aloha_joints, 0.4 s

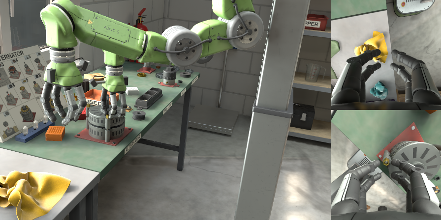R joints -35 -8 49 57 138 121 -148, 427 48 116, 0 1 -100, 78 -63 0, 23, tips 18 -20 146, 18 20 147, -18 19 147, -18 -19 147. L joints 34 -31 92 48 53 -138 9, 393 412 240, 0 0 -100, -99 17 0, 23, tips 18 20 147, 18 -20 147, -18 -19 147, -18 19 147. Torso joints 781. Base. Camera -106 1170 614, 27 -90 -36, -95 -31 8
[0.597, -0.548, 1.603, 0.831, 0.917, -2.416, 0.152, 0.18, 0.018, 0.020, 0.147, 0.018, -0.020, 0.147, -0.018, -0.019, 0.147, -0.018, 0.019, 0.147, -0.614, -0.138, 0.862, 0.995, 2.417, 2.120, -2.578, 0.19, 0.018, -0.020, 0.146, 0.018, 0.020, 0.147, -0.018, 0.019, 0.147, -0.018, -0.019, 0.147, 0.781, 0.000, 0.000, 0.000]

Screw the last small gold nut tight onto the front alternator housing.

[0.597, -0.540, 1.577, 0.852, 0.919, -2.419, 0.155, 0.19, 0.018, 0.020, 0.146, 0.018, -0.019, 0.147, -0.018, -0.019, 0.147, -0.018, 0.019, 0.146, -0.613, -0.141, 0.872, 0.973, 2.431, 2.097, -2.588, 0.16, 0.018, -0.018, 0.146, 0.018, 0.017, 0.147, -0.018, 0.016, 0.147, -0.018, -0.016, 0.147, 0.785, 0.000, 0.000, 0.000]
